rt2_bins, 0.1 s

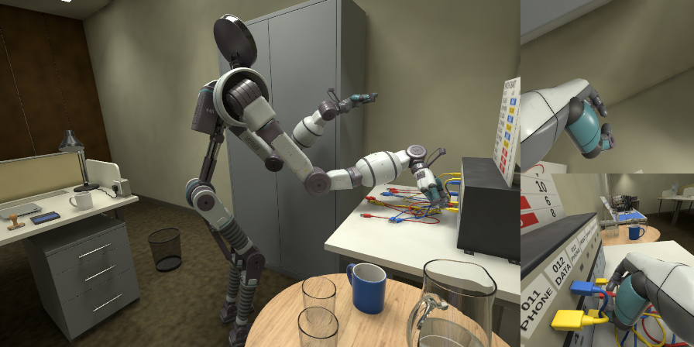R 669 -676 841, 22 -58 -78, -94 -34 -1, 1, tips 24 43 133, 27 72 136, 9 56 78. L 753 -245 1279, 49 -85 18, -87 -50 0, 7, tips 24 -39 133, 26 -78 135, 9 -54 93. Base. Camera -328 -1248 1251, 37 90 -24, 92 -40 -7

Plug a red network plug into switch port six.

0 126 128 133 128 128 128 254 128 128 128 128 128 128 128 128 128 128 128 128 128 128 128 242 128 128 128 128 128 128 128 128 128 128 128 128
